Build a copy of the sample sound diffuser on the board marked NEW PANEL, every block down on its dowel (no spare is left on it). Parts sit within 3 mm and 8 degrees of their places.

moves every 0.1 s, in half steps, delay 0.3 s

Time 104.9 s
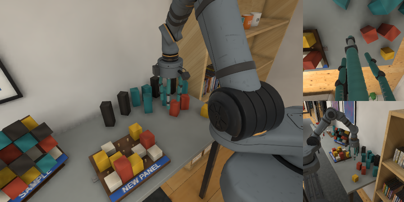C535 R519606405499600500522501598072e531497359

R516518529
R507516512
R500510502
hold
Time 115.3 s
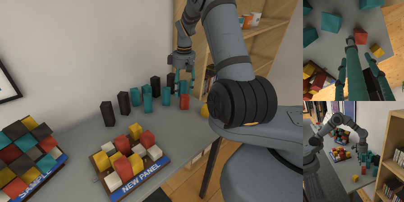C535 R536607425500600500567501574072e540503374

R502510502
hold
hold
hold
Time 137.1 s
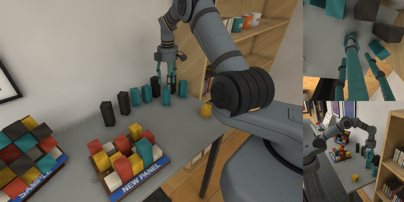C535 R517606440499600500492500600072e532513387

R500522502
R500512500
R500504500
hold
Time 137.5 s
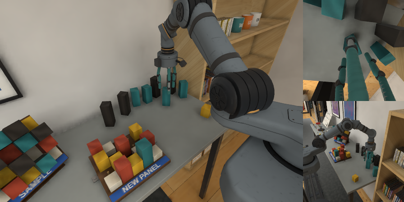C535 R517612440499600500492500600073e531516389

R500500500500500500460
R500500500
hold
hold
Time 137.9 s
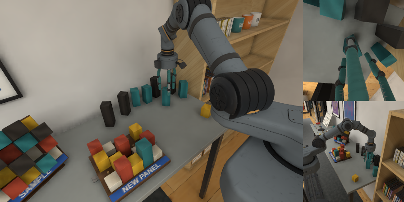C535 R517613440499600500492500600072e531516389

hold
hold
hold
hold
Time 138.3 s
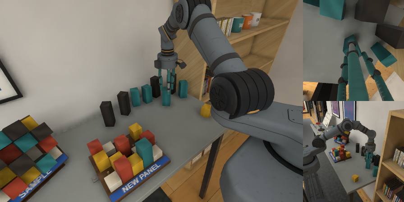C535 R517613440499600500492500600052e531516389

hold
hold
R500490500
R498480496
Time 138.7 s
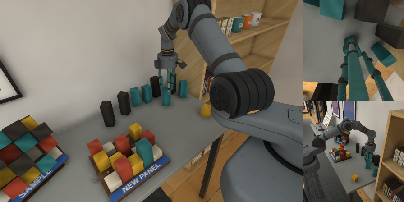C535 R517613440499600500492500600051e531516389

R493464486500502500500
R486452475500506500500
R477448455500510500500
R466452436498512498500
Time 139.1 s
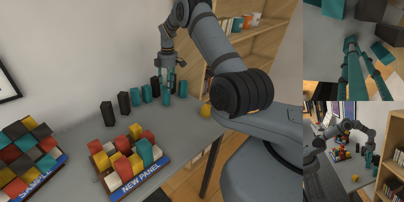C535 R516609439499600500493500600051e531513387

R457458423498514498500
R454464415498516498500
R452472411498516500500
R452478409498518500500
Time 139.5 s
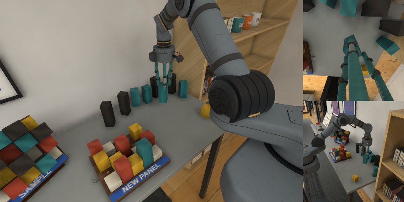C535 R509599427499600501502500600051e528504375

R452482409498518500500
R450484409498518498500
R450484409500516498500e475486428
R450484409500516500500e479486427
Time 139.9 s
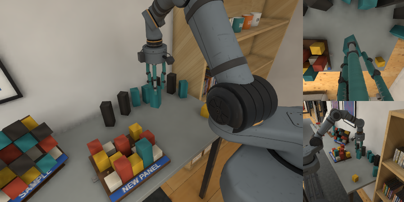C535 R498594408499600500515500599051e523497359

R452482409498518500500e483486431
R452482409498518500500
R450484409500516500500
R450484409500516500500
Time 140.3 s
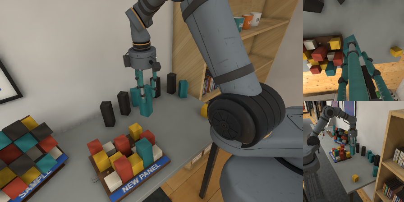C535 R487590388499600500528500596051e518493343

R450484407498518500500
R450484409498518500500
R452484411500516500500
R452484411500516500500
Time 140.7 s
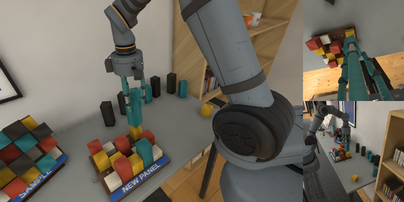C535 R476587368499600500541500591051e515491329

R450484409500518500500
R452486411498518500500
R454490419498516502500
R461498430500512502500
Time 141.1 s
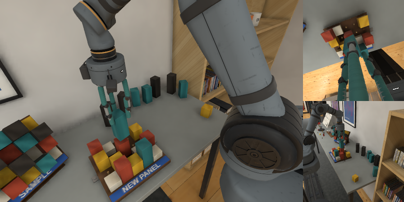C535 R465583349500600500553500585051e511491318

R472510446500510500500
R479520463
R489522483498504502500
R495520492
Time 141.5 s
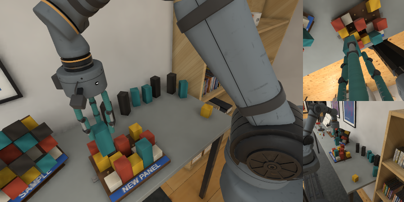C535 R456583333500600501561499579051e507492310

hold
hold
hold
hold
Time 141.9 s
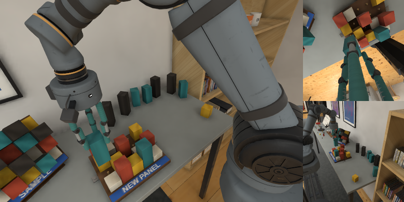C535 R455587331499600500563501578051e506493309

R500508502500496500500
R500516502500492500500
R500518502
R500520500
R502524496
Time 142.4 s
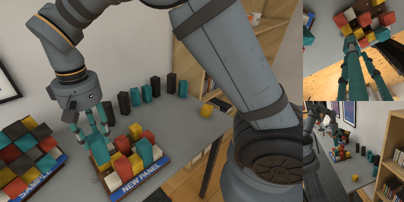C535 R455588331499600500561501579051e505494310

R501530492
R502528494
R500524498e494516494
R500526504e494516498
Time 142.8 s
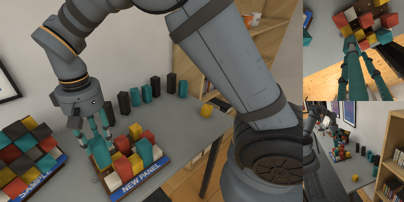C535 R455593331499600500560501580051e504495310

R500530504
R500528504
R500526502
R500530500
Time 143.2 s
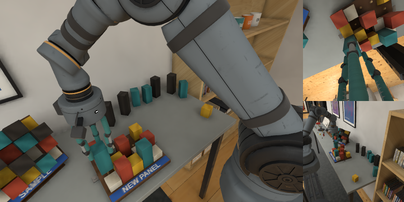C535 R455600330500600500560501580051e502498310

R502534498
R502530498
R500522500
R500510500
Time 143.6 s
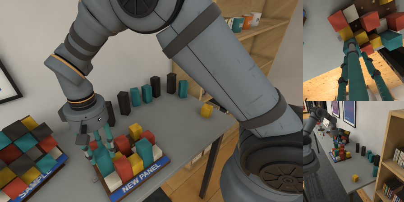C535 R455607331500600500560500580051e500501311

hold
hold
R500506500500500498521
hold
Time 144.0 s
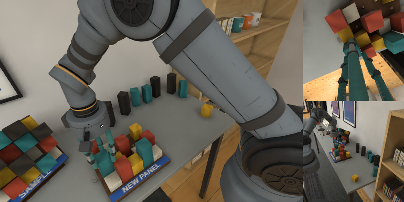C535 R455610331499600500560501580051e499502311

hold
hold
hold
hold
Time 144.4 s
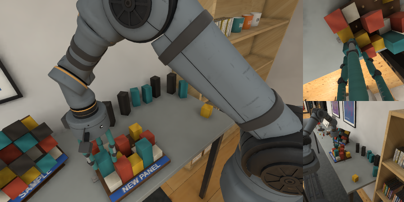C535 R455611331500600500560500580062e498503311

hold
hold
R500490500
R500480502
R500466504
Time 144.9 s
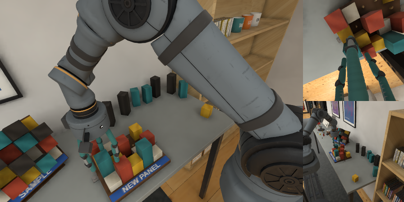C535 R455611331500600500560500580072e498503311

R501456508
R505456518
R510464533
R514474559
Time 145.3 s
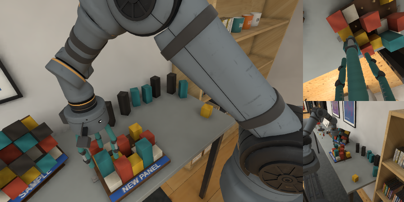C535 R455604331500600500560500580072e501499311

R519484579502500500500
R524494593
R529500598502502500500
R529502600
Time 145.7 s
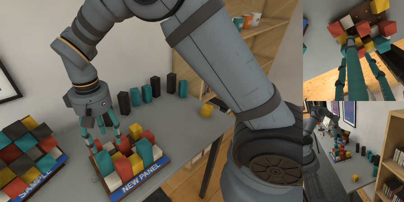C535 R458598343500600501560500580072e504497317

R527502602502502502500
R527504602
R527504602
R527504600502500502500
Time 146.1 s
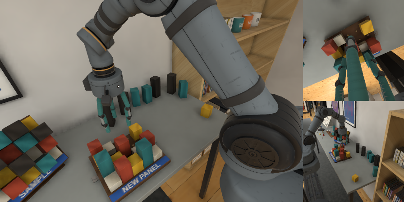C535 R465598365499600502561499579072e506498330

R527502602e510520561
R527502600502502502500
R529502600
R527504602
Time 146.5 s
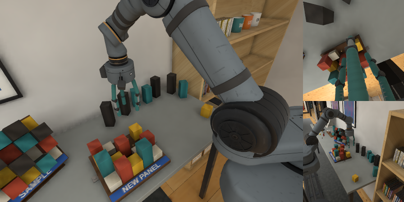C535 R471598387498600502561499579072e508501345

R527504604502500502500
R527504602
R529502600504502502500
R529502602
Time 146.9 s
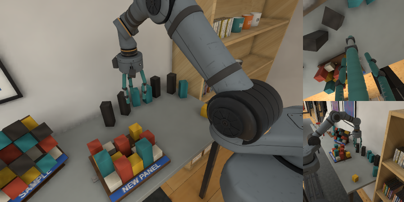C535 R477599409498600503561499579072e510507361

R527504602
R525504599502500504500
R522504589
R519508571
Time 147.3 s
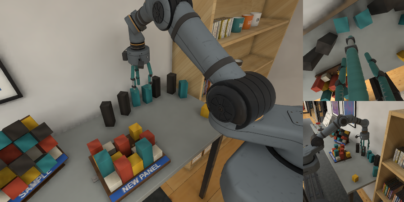C535 R484599431498600504562498579072e514515378

R514512551502502502500
R506516530
R501516514
R498510504
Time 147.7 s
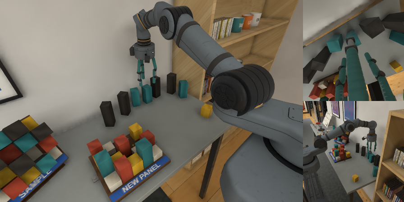C535 R489601447496600505562499578072e519525391

hold
hold
hold
R500516500
